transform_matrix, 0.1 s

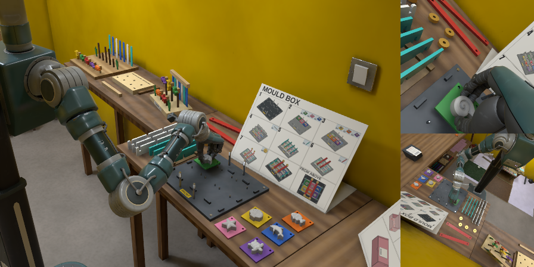R 459 -362 52, 1 0 -100, 100 -2 1, 28, tips 16 25 124, 24 68 125, 5 67 126, -10 42 56, -22 42 51. Base. Camera -521 -1031 833, 71 50 -50, 59 -81 2
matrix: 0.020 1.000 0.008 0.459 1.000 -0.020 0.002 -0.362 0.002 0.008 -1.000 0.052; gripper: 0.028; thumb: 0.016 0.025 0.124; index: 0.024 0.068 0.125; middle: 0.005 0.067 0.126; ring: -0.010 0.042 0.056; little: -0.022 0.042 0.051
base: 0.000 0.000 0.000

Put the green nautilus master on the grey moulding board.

matrix: 0.019 1.000 0.009 0.458 1.000 -0.019 0.004 -0.362 0.005 0.009 -1.000 0.050; gripper: 0.013; thumb: 0.016 0.041 0.120; index: 0.023 0.060 0.123; middle: 0.005 0.058 0.123; ring: -0.011 0.042 0.056
